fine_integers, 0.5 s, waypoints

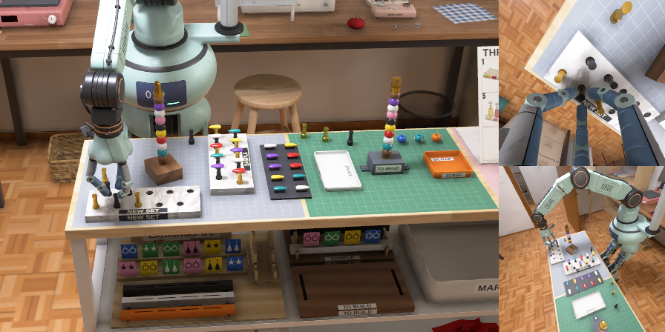R 609 -91 68, -1 0 -100, -20 98 0, 24, tips 0 -20 147, 17 10 146, -18 10 146. Base. Camera 1926 93 965, -84 8 -54, 8 100 1
60906,-9147,6762,3214,-31194,55,2378,0,-2000,14663,1650,1006,14648,-1763,1015,14632,0,0,0

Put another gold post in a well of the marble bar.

54452,-11147,10175,3057,-31140,41,3227,0,-2510,14651,2121,1174,14676,-2020,1177,14634,-18,-10,0
